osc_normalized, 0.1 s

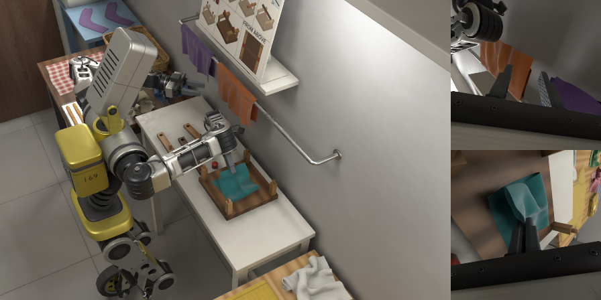R 445 -104 73, -1 -70 -71, -1 -71 70, 2. L 454 176 267, 70 -71 0, 71 70 0, 44. Base. Camera -246 -1232 1485, 36 61 -70, 87 -49 1

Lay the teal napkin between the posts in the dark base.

[-0.004, 0.008, -0.006, 0.000, 0.000, 0.000, 1.00, 0.000, 0.000, 0.000, 0.000, 0.000, 0.000, 0.20, 0.000, 0.000, 0.000]
